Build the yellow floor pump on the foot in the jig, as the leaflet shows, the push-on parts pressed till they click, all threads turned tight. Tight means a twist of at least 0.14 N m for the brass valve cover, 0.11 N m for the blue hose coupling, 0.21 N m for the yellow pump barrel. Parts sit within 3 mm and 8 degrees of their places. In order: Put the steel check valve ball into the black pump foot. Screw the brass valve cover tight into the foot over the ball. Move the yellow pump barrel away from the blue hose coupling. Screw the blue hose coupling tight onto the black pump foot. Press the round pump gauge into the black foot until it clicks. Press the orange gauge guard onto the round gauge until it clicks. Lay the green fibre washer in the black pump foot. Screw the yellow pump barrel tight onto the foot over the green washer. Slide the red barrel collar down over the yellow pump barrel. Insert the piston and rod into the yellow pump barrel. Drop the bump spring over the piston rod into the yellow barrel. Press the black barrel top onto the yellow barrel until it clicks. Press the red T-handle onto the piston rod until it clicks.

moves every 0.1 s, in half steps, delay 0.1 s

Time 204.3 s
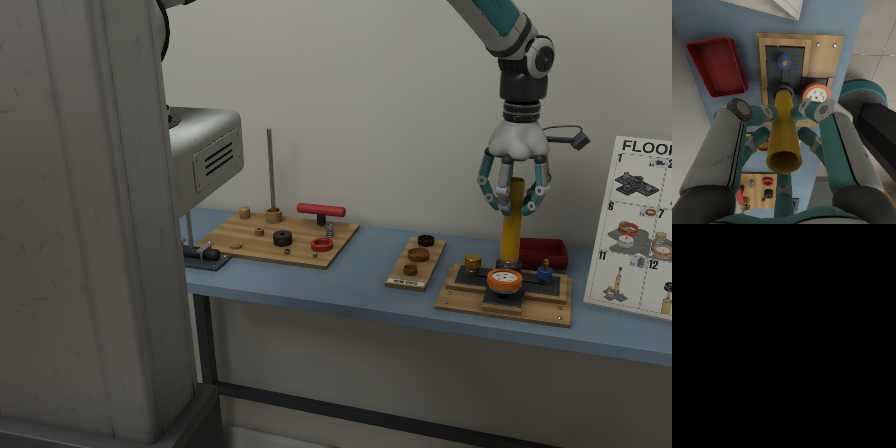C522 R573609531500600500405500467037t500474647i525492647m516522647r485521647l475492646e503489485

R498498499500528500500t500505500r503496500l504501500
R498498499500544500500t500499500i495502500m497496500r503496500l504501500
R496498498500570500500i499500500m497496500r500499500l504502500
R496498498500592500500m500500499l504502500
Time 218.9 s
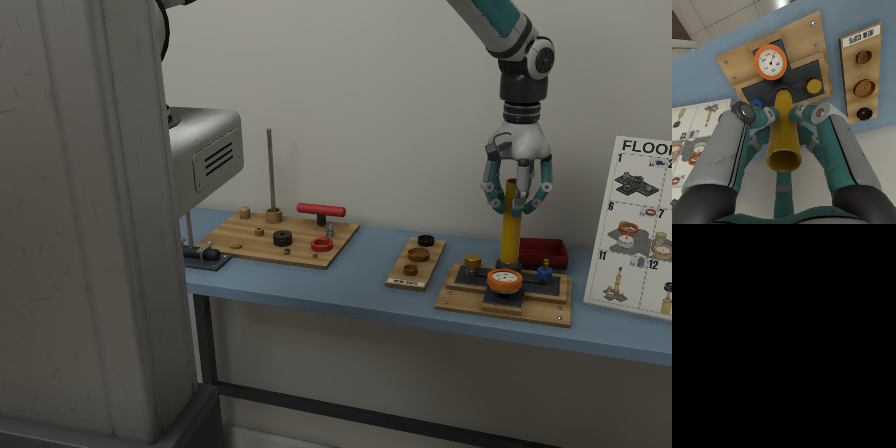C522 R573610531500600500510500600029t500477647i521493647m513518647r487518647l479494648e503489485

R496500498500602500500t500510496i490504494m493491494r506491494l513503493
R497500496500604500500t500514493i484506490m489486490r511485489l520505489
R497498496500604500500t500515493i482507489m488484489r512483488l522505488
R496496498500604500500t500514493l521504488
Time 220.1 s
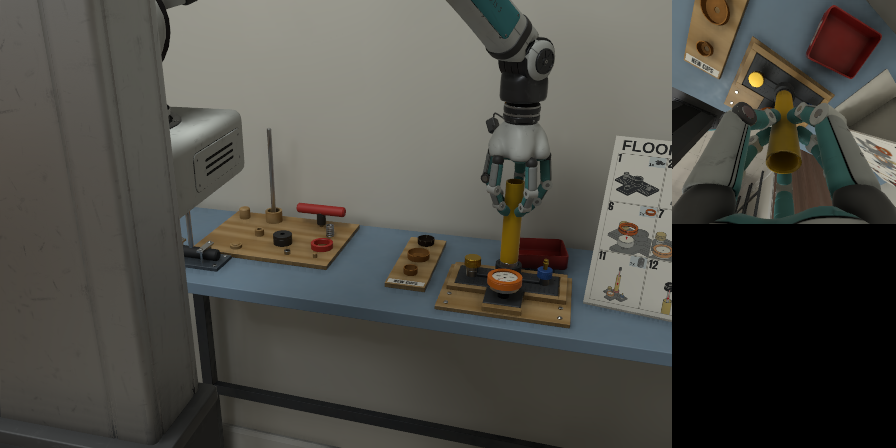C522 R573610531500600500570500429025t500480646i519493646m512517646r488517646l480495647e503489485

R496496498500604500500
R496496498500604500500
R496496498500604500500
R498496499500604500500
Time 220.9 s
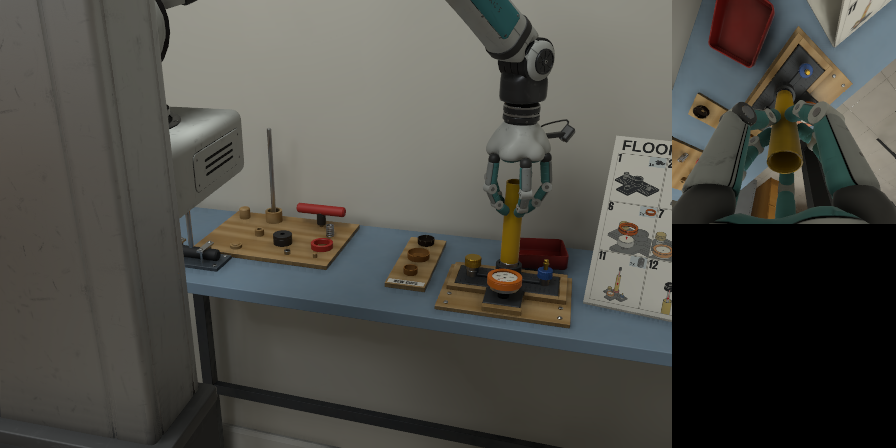C522 R573610531500600500441500420026t500480646i519489646m516514646r493519646l481497646e504489485

hold
Ri485518489m480490489r500477490l521496490
hold
Ri486519488m479490488r499476489l521495489
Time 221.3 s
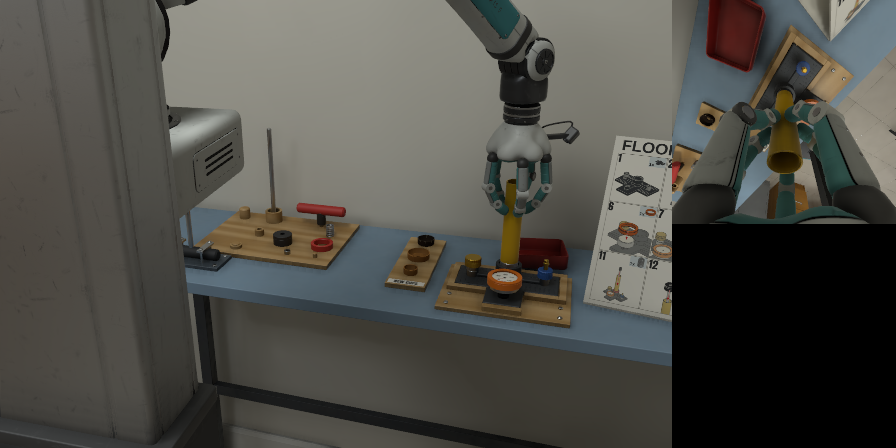C522 R573610531500600500436500424026t500480646i519490646m516514646r493519646l481496646e504489485

hold
hold
Ri484511490m480491489l521499489
Rt501514493i484509490
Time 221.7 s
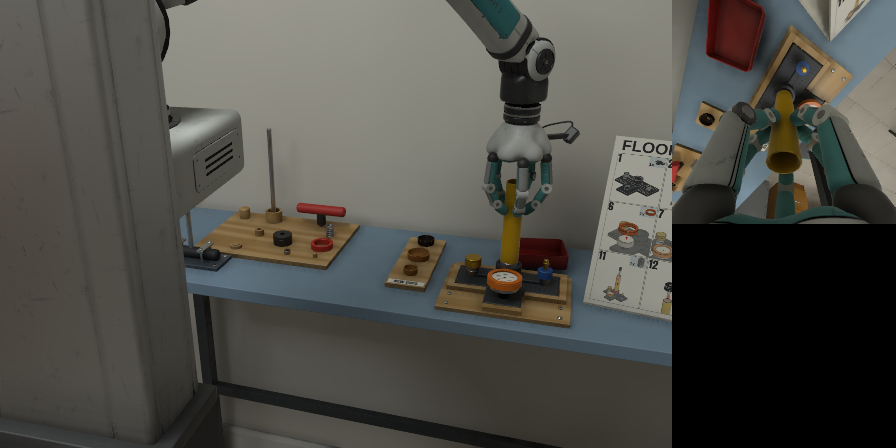C522 R573610531500600500436500423025t500479646i521497646m514515646r491518646l481493646e504489485

hold
Rt501514493i484507490r500476488l521501488
hold
Rt501508496i490504495m488494494r504487494l513501494
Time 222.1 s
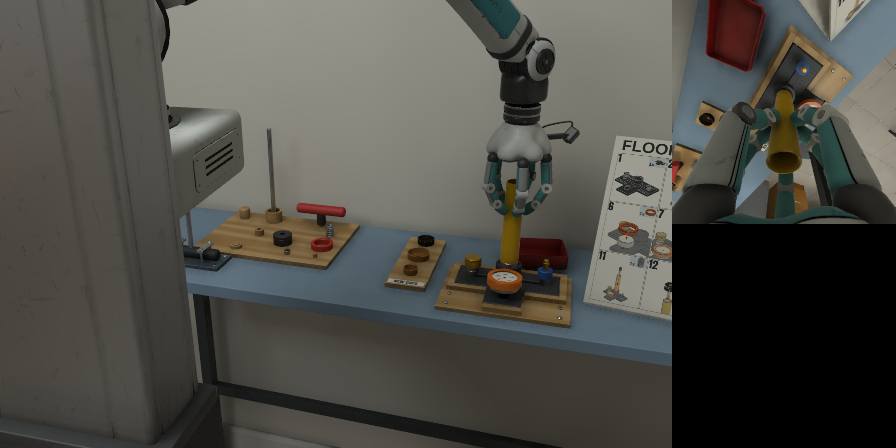C522 R573610531500600500436500423025t500479646i521497646m514515646r491518646l481493646e504489485

R496496498501506498500t500502499i498501499m498499499r500498499l502500499
R498492499t500499500i500501500m501500500r500501500l499500500
R498480499i500501500m500501500r499500500
R498458499i500501500r499500500l500499500
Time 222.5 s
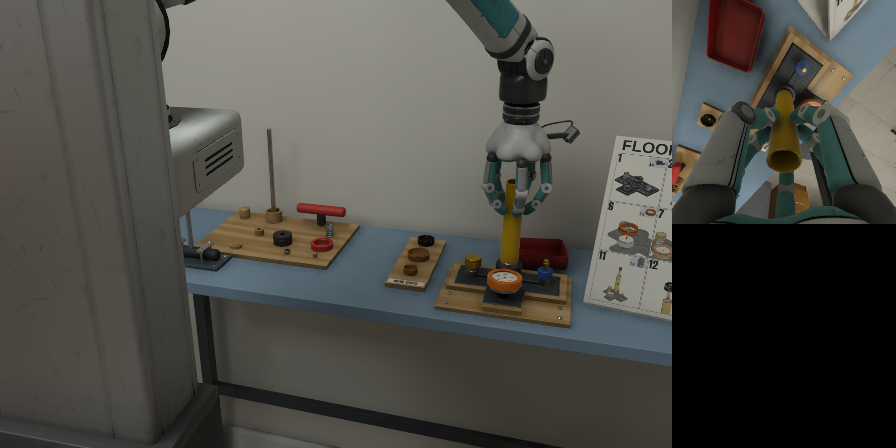C522 R573610531500600500435501424028t500478647i522496646m515516647r491520647l480493647e503489484

R496430498500500500500t500499499i501500499m500501499r499500499l500499499
R493412501500498500500t500496499i504499499m502503499r497502499l496498499
R483408507500492500500t500492499i508496499m504507499r493505499l492498499
R466422514499484502500t500490500i511493500m505510500r491507500l489497500
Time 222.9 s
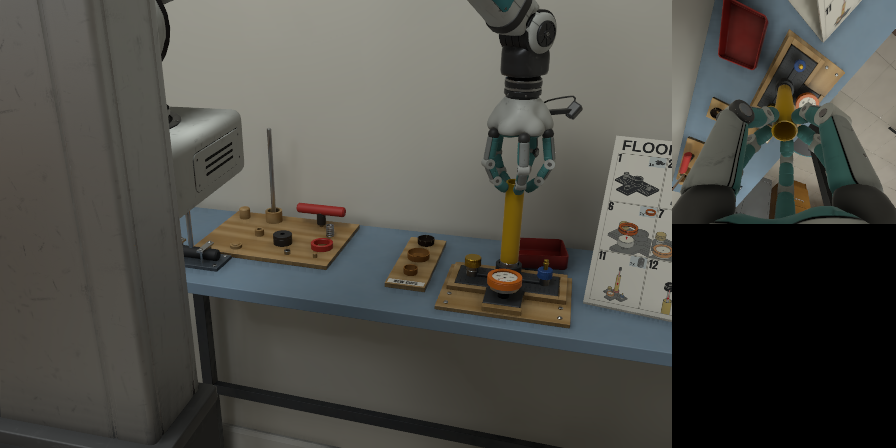C522 R573597532501600501435501424032t500476646i524496646m516518646r490521646l479492646e500481483

R445450523497480501500t500492501m504509501r492507501l490498501
R423486535498474499500i504496501r495504501
R405520543500464500500
R396542548500454500500t500499500
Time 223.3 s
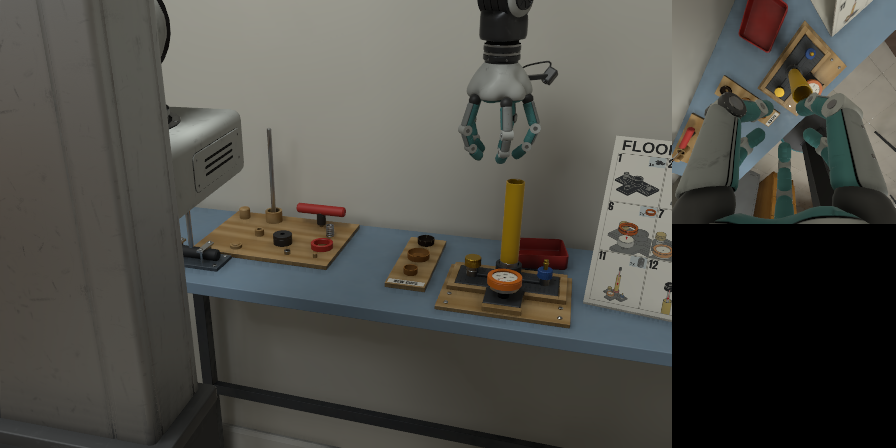C522 R562587537501600500446500416053t500466647i534490646m521528646r481528646l468489647e493471483

R394554549500448500500
R394560549501446503500
R394562549501444503500
R396560549500442500500
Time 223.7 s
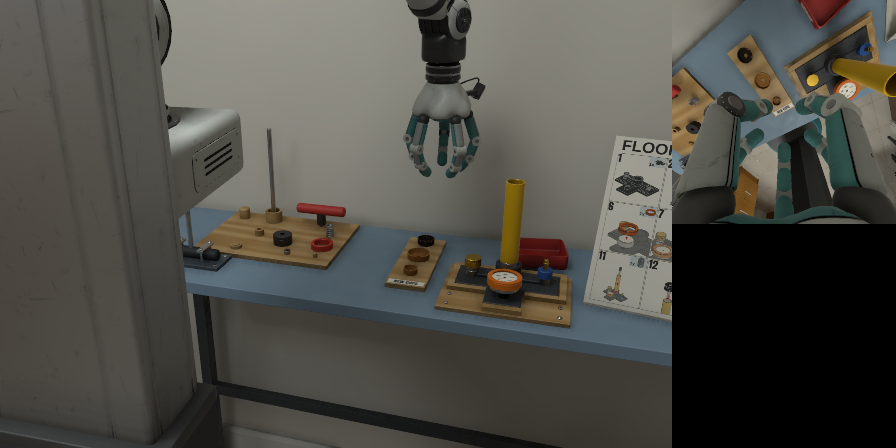C522 R540598548500600500481500402054t500465647i534489647m521528647r480528647l466489647e485470491

R396560549500442500500
R396562548502444501500
R396560548502446501500
R396560548502450501500
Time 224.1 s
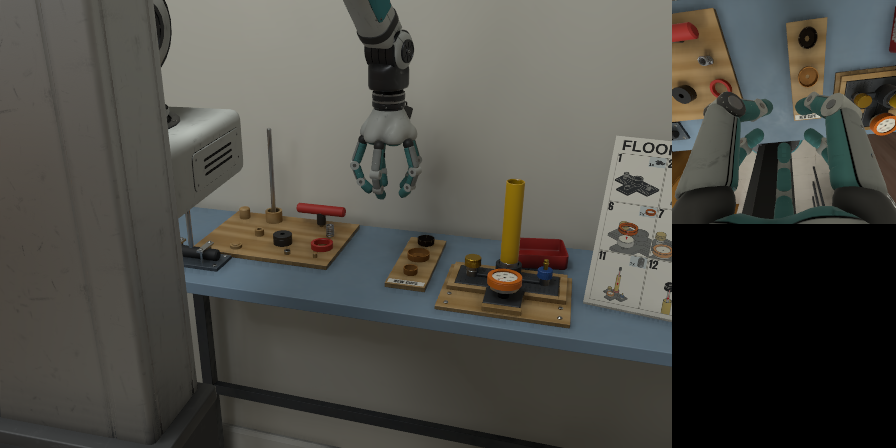C522 R518611559500600499524499403054t500465647i534489647m521528647r480528647l466489647e478475501

R399564547502456501500
R407566544502464501500
R423564536502474501500
R441556526500486500500
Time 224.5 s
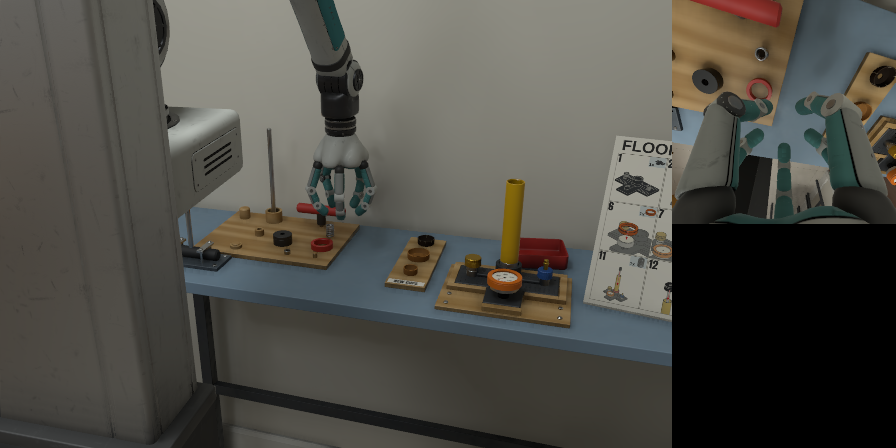C522 R496626570500600500554500416054t500465647i534489647m521528647r480528647l466489647e469484511

R468542515502494501500
R487524504502498501500
R498510499
hold
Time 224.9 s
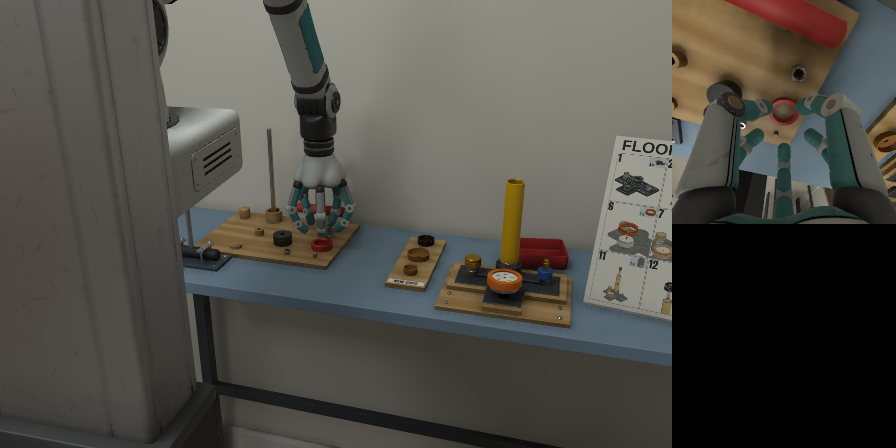C522 R488635574500600500560500420054t500465647i534489647m521528647r480528647l466489647e465491516

R501498498
hold
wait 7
R502498496
R504500497
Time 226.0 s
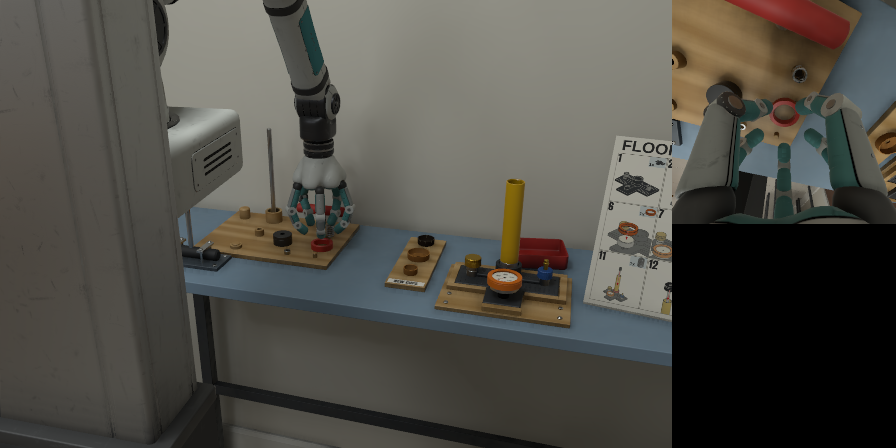C522 R488636574500600500560500420054t500465647i534489647m521528647r480528647l466489647e465492516

hold
R501498498
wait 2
R501504498
R501514498
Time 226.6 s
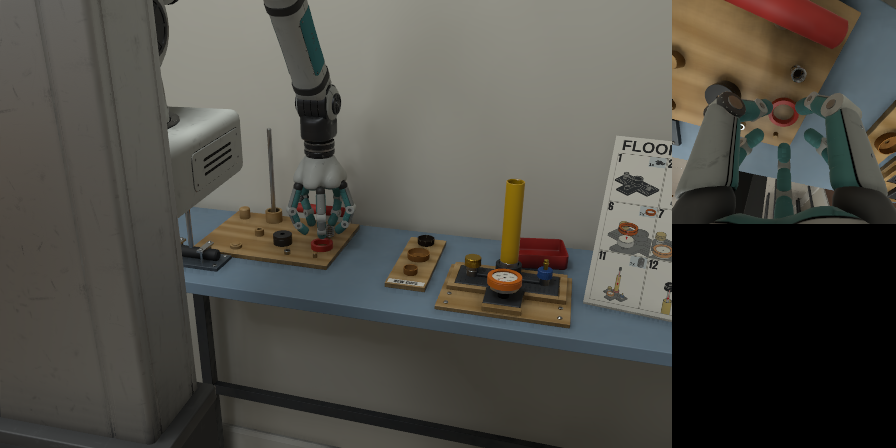C522 R488636574500600500560500420054t500465647i534489647m521528647r480528647l466489647e466492516

R501526498
R500536500
R501534498
R501524498
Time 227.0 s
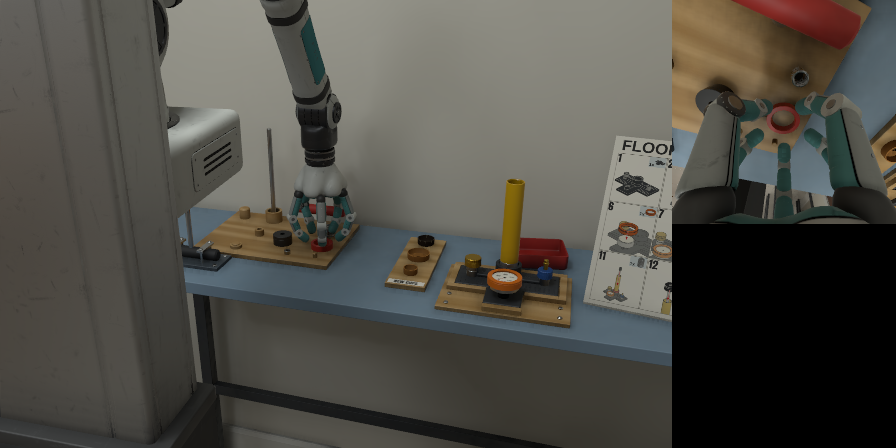C522 R488641574500600500560500420054t500465647i534489647m521528647r480528647l466489647e466496518

hold
R499502497
hold
hold
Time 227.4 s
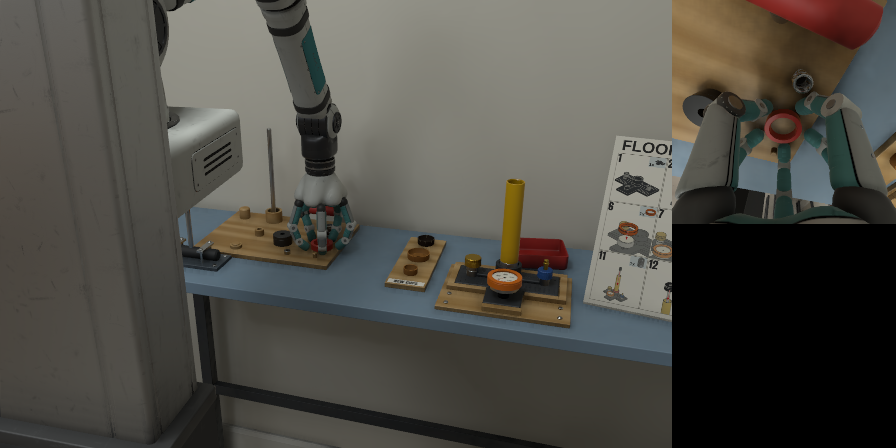C522 R488645574500600500560500420054t500465647i534489647m521529647r480528647l467489647e466499519

Rt500501500i499500500m499499500r500499500l501500500
R501498498500498500500t500505500i496501500m497496500r502496500l504501500
Rt500505500i495501500r503496500l505502500
R501500498500498500500t500505500i495502500m497496500r503496500l505502500
Rt500505500i495502500m497496500r503496500l505502500
R501496498500498500500t500505500i495502500m497496500r503496500l505502500
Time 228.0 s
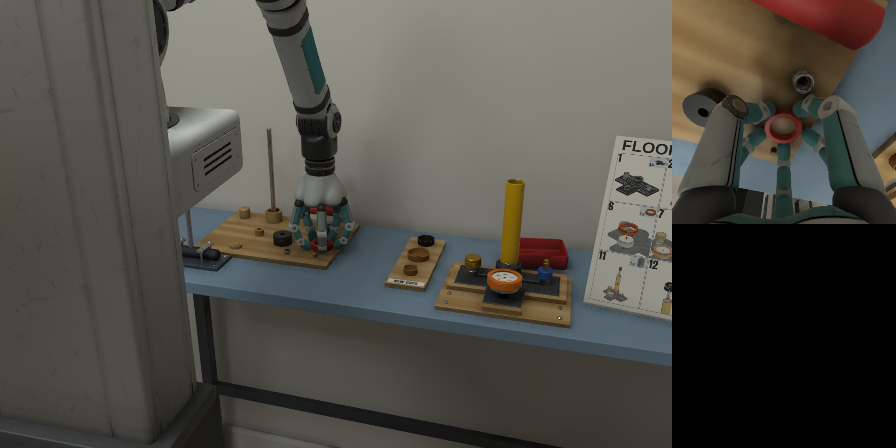C522 R488645574500600500561500421045t500470647i529490647m518525647r482524647l470490647e466499519

R503488499t500500499i495502500m500499500r501500500l506502500
R505472498t500503499i497501499m498497499r502497499l503501499
R515446497t500506497i493502496m495493496r505492496l508502496
R530426495t500510496i488504494m492489494r508488494l512504494
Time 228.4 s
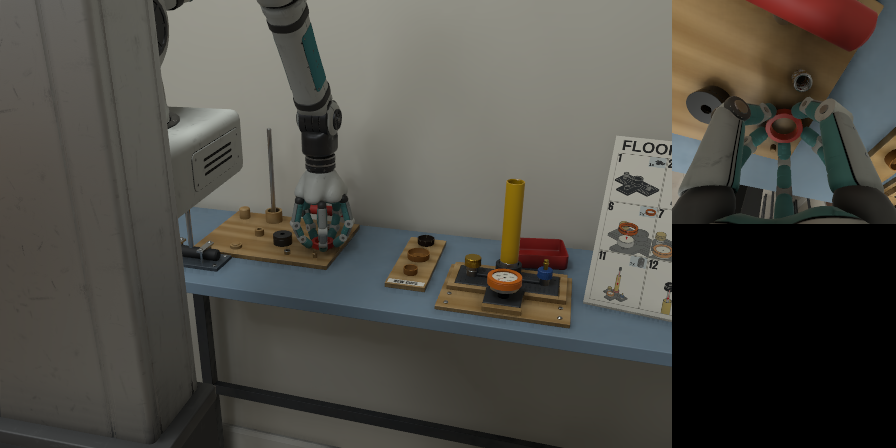C522 R489642574500600500562500421043t500471647i527491648m518524647r483524647l472491648e466497518

R558418492t500510496i487504494m491488494r508488494l513504494
R584418490
R603426488
R611438486
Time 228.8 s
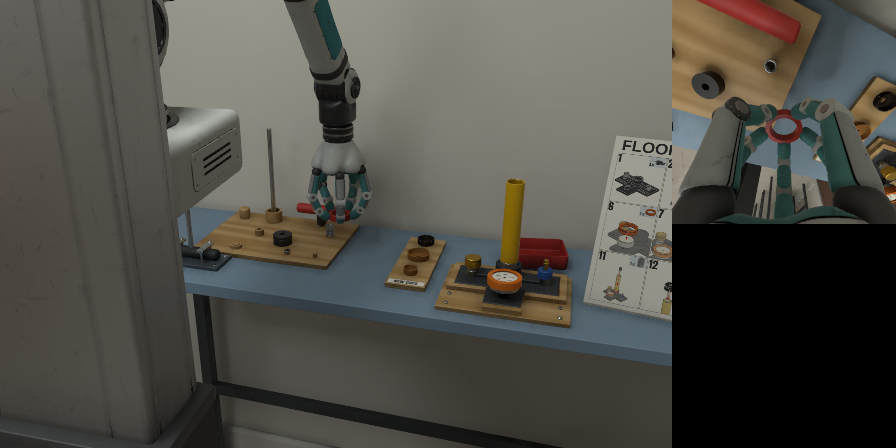C522 R500626573500600500562500421040t500473646i526491646m517523647r484523647l473491647e471487512

R614446480
R614446476
R611448468
R608448457
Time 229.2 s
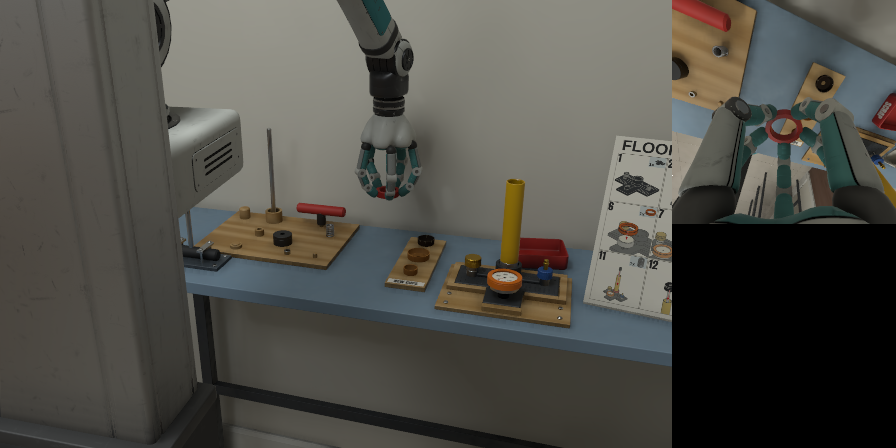C522 R524613569500600500562500421040t500473646i526491646m516523647r483523647l473491647e481484505

R603448445
R598448438501502498500
R591448428
R586448421
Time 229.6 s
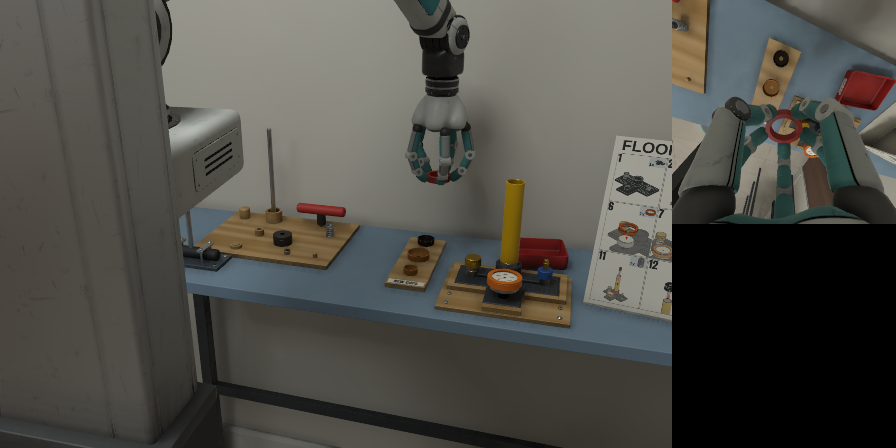C522 R547603558500600500561500421040t500473646i526491646m516523647r483523647l473491647e489482496

R582454416
R579458417
R567472427
R554486440i489505494m493489494
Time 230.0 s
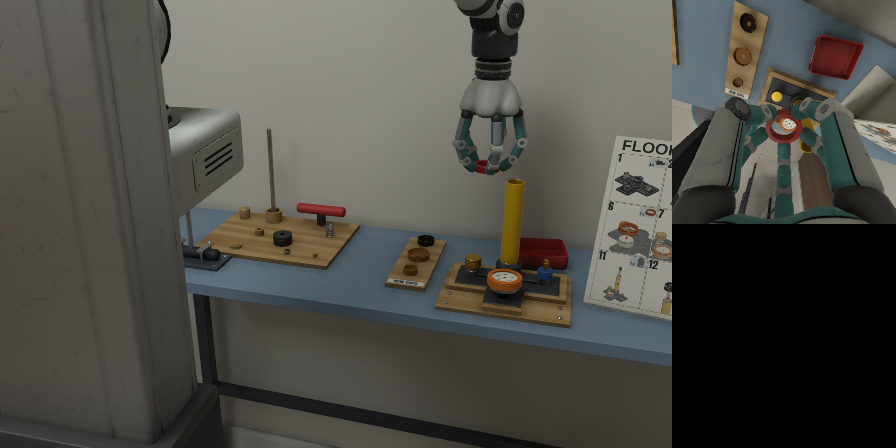C522 R565593540500600501561500421040t500473646i526491646m516523647r483523647l473491647e496478486

R534502461
R517510480
R504510493
hold
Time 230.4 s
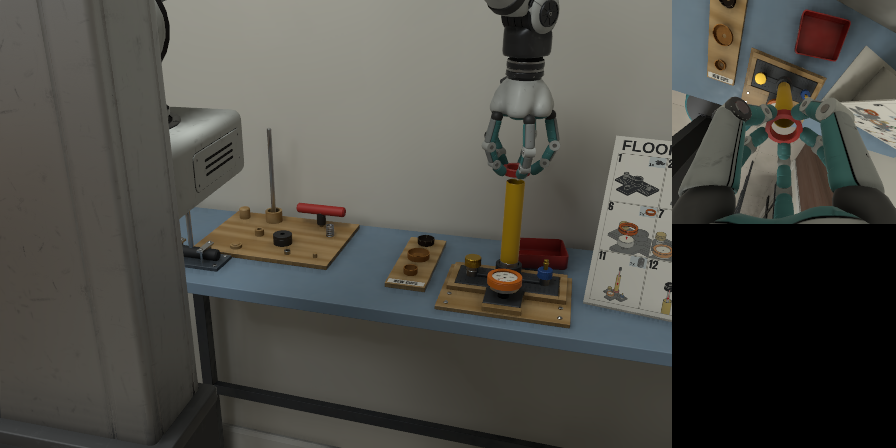C522 R573593531500600500561500421040t500473646i526492646m517523646r483523647l473491647e500479482

hold
hold
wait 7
R496496498
R494496499
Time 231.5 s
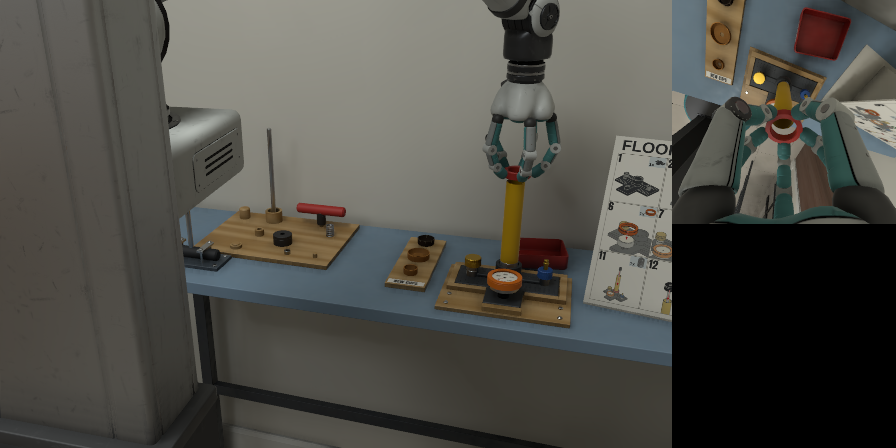C522 R574593531500600500561500421040t500473646i526492646m517523646r483523647l473491647e500479482

hold
hold
hold
R498500499
R496504498t500509497i489505496m493489495r507488494l513505494
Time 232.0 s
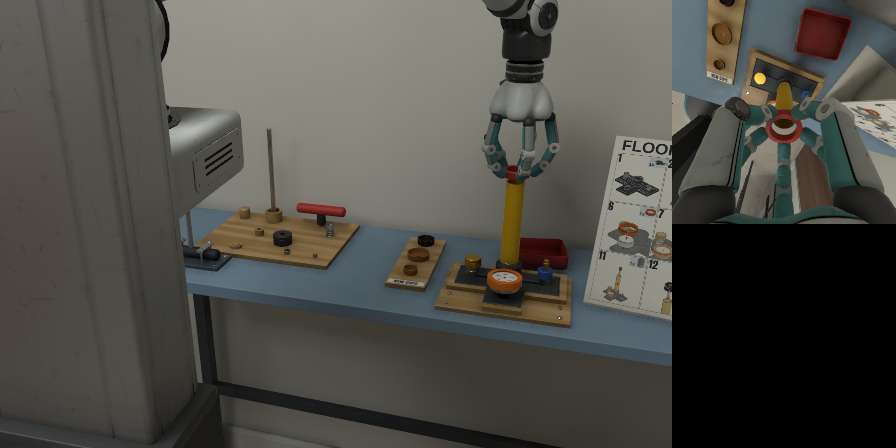C522 R573593531500600500561500421040t500473646i526492646m517523646r483523647l473491647e500479482

R496508500
R496508500
R498508499
R498508499
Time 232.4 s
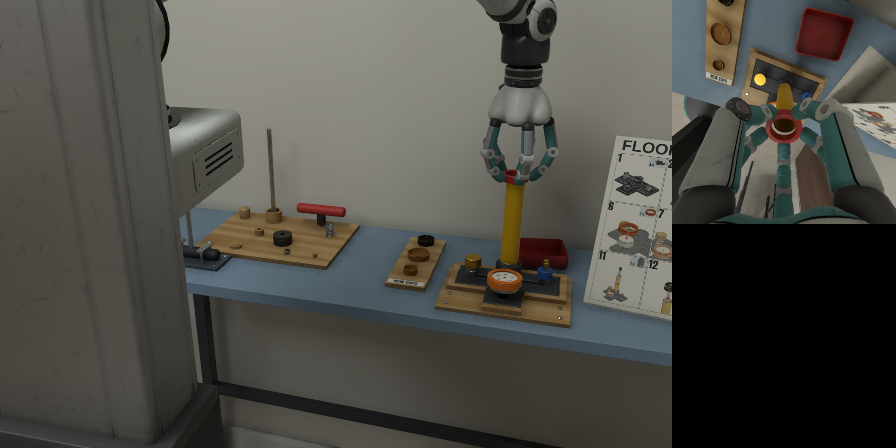C522 R573595532500600500561500421040t500473647i526492647m517523646r483523647l473491647e500480482

R498508499
R496508498
R496506498
hold
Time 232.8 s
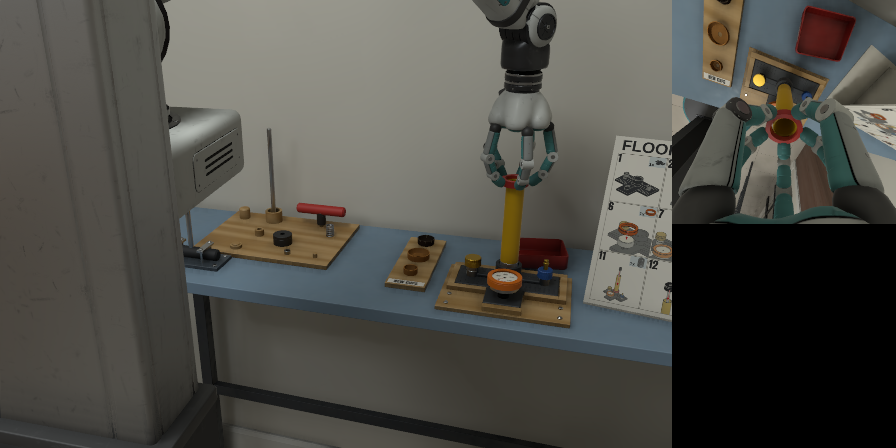C522 R573597531500600500561500421040t500473647i527492647m517523646r483523647l473491647e500481483

hold
hold
R498510499
R498524499
R496546498
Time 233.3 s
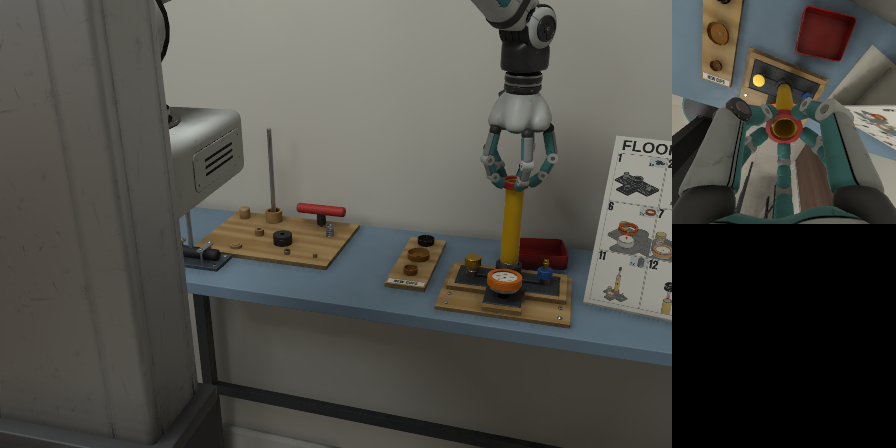C522 R573598531500600500561500421040t500473647i527492647m517523646r483523647l473491647e501482483

R496562498
R496572498
R496570498
R496552498
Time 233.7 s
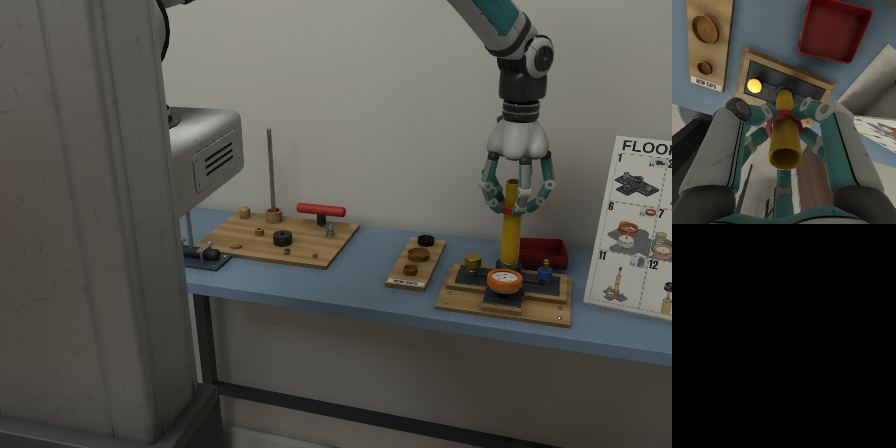C522 R573611531500600500561500421040t500473647i527492647m517523647r483523647l473491647e504490485

R496532498
R496514498
hold
hold
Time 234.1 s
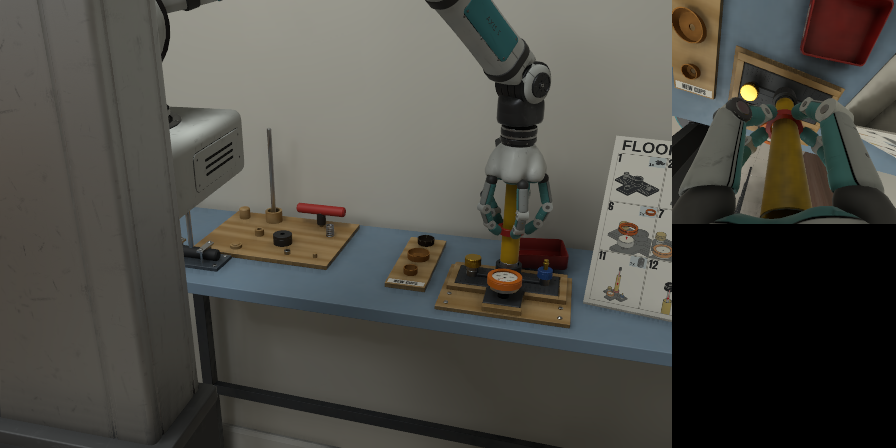C522 R573620531500600500561500421040t500473647i527492647m517523647r484523647l473491647e505495486

hold
Rt500504498i494502497m497494497r504494497l506503497
R498496499500502500500t500500499i499500500m500499500r500499500l501500500
Rt500499500i501500500m500501500r499500500l499500500
R498496499500502500500r499500500
